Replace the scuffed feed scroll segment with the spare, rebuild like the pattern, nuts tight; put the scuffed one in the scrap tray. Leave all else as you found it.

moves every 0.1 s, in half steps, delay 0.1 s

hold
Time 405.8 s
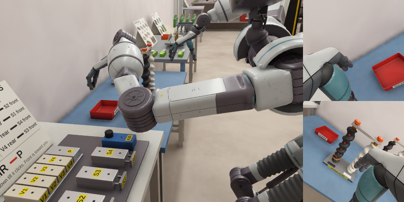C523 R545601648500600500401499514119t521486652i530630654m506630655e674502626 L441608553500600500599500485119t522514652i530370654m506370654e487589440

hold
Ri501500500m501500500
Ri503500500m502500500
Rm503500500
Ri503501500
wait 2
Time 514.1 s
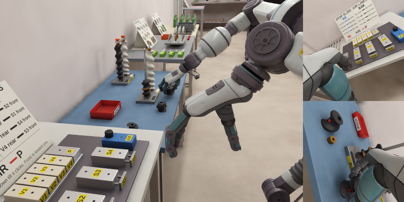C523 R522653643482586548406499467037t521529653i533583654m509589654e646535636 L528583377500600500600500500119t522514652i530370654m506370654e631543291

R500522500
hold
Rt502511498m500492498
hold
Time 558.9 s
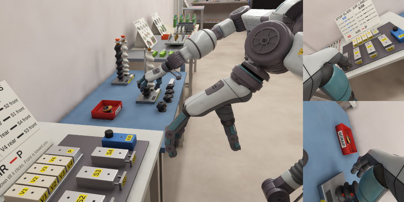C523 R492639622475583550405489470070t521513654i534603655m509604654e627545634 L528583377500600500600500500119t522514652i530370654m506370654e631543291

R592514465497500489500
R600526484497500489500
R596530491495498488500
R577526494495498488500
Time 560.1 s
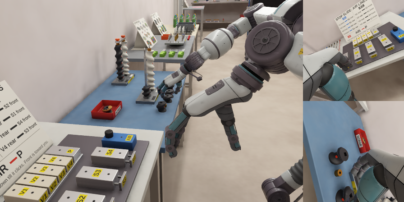C523 R521646615485587548405500469070t521513654i534603655m509604654e646542636 L528583377500600500600500500119t522514652i530370654m506370654e631543291

R490548533
R490548538
R491540536
R492526530
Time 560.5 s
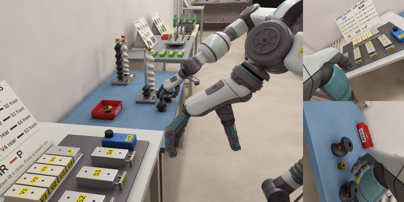C523 R519655622485587548405500469070t521513654i534603655m509604654e642544636 L528583377500600500600500500119t522514652i530370654m506370654e631543291

R494512518
hold
hold
hold
R500500500500498500500t500505500i500496500m500497500
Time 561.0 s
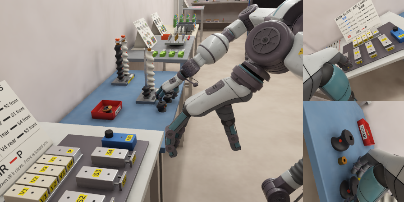C523 R518657625485587548405500469070t521513654i534603655m509604654e640544636 L528583377500600500600500500119t522514652i530370654m506370654e631543291

R500500500500496500500t500507500i500495500m500495500
Ri500495500
Rt500504500i500495500m500495500
Rt500503500i500495500m500495500
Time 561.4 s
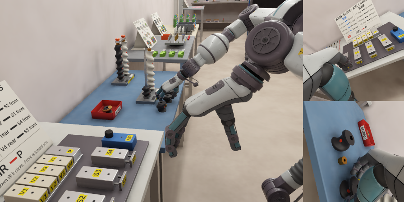C523 R518657625484587547405500467059t521519654i534598655m509599654e641544636 L528583377500600500600500500119t522514652i530370654m506370654e631543291

Rt500503500i500495500m500495500
Rt500504500i500495500m500495500
Rt500504500i500495500m500495500
Rt500504500i500495500m500495500
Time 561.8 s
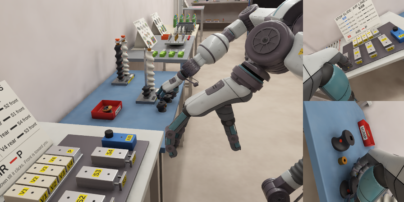C523 R518657625484587547405500467049t522522654i534592655m509593654e641544636 L528583377500600500600500500119t522514652i530370654m506370654e631543291

Rt500505500i500495500m500495500
Rt500500499i500495500m500500501
Ri500495500m500501500
Rt500501500i500499500m500499500
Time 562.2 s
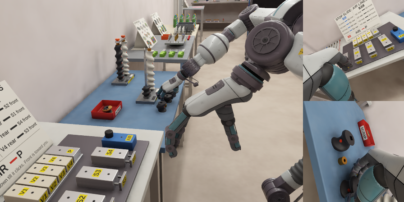C523 R518657625484587547405500467043t522525653i534586655m509590655e641544636 L528583377500600500600500500119t522514652i530370654m506370654e631543291

Rt500507500i500499500m500496499
Rt500513498i499497499m500494498
Rt501516497i499494498m500493498
Rt500511498i499495499
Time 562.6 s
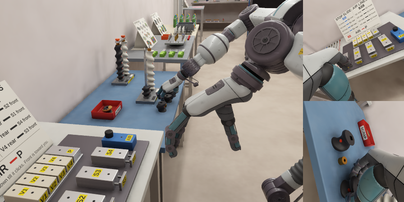C523 R518657625484587547405500467038t522528653i534585654m509590655e641544636 L528583377500600500600500500119t522514652i530370654m506370654e631543291

R500496500t500508499
R500474500t500510498m500492498
R500448500t500508499m500493498
R500418500t500509498e542490499
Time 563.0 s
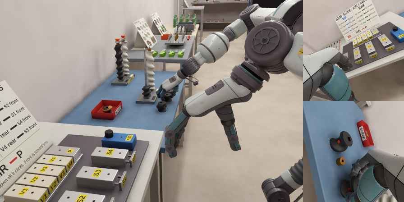C523 R518654625484587547405500467038t522528653i534585655m509590655e642544636 L528583377500600500600500500119t522514652i530370654m506370654e631543291

R497398501e548490498
R493388500t500511498i499495499m500492498e543490497
R487386502t500512498i499494499e534492497
R487388502t501513498m500491498e526496499
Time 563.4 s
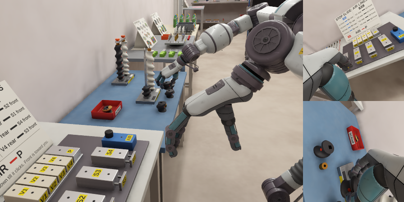C523 R517629625483587547406500467038t522528653i533584655m509589655e653541635 L528583377500600500600500500119t522514652i530370654m506370654e631543291

R486388504500502500500
R484386504
R485388503
R482388503
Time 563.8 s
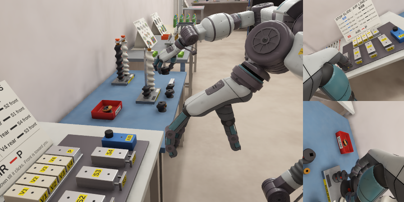C523 R514608625484587547405500468038t522528653i533584655m509589655e656540635 L528583377500600500600500500119t522514652i530370654m506370654e631543291

R476388505
R468392507501502498500e469504505
R459394506
R447398508
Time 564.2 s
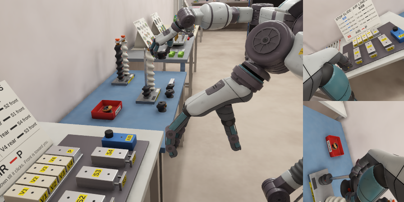C523 R508582626484587547405500468038t522528653i533584655m509589655e650540636 L528583377500600500600500500119t522514652i530370654m506370654e631543291

R438408511
R427432513502502501500
R422456515
R429484514
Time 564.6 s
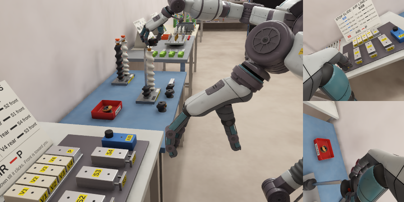C523 R493567629485587547405500469038t522528653i533584655m509589655e634538635 L528583377500600500600500500119t522514652i530370654m506370654e631543291

R445500512
R469504505
R490502501
hold
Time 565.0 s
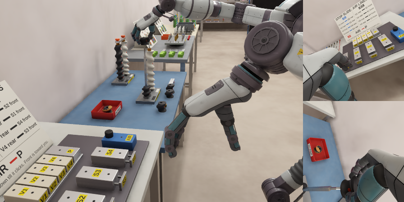C523 R485567631485587548405500469038t522528653i533584655m509589655e627538634 L528583377500600500600500500119t522514652i530370654m506370654e631543291

hold
R506512501503492506500
R508524502506486510500
R510532503505488507500
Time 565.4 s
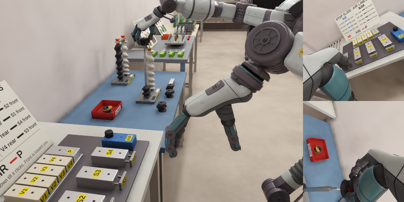C523 R486569631481585549406498466038t522528653i533584655m509589655e629538635 L528583377500600500600500500119t522514652i530370654m506370654e632543291

R506534501
R502546501500496500500
R500556500
R500568500
